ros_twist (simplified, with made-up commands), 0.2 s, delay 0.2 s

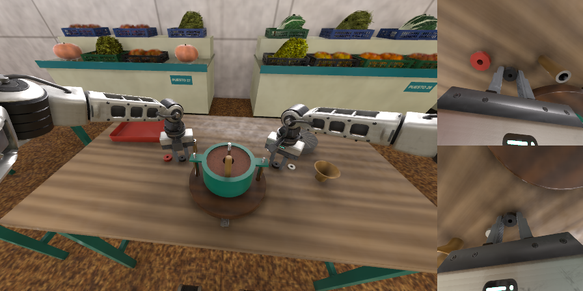R 511 -194 15, 1 0 -100, 53 85 0, 28. L 523 177 16, 0 0 -100, 25 -97 0, 28. Base. Head 3 41. Camera 124 5 439, 75 5 -66, 6 -100 0

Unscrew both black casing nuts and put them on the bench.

right_twist: {linear: {x: 0.000, y: 0.000, z: 0.000}, angular: {x: 0.00, y: 0.04, z: 0.00}}
right_gripper: {position: 0.040}
left_twist: {linear: {x: 0.002, y: 0.000, z: 0.000}, angular: {x: 0.00, y: -0.01, z: -0.01}}
left_gripper: {position: 0.040}
cmd_vel: {linear: {x: 0.000, y: 0.000}, angular: {z: 0.00}}
head: {pan: 0.00, tilt: 0.00}
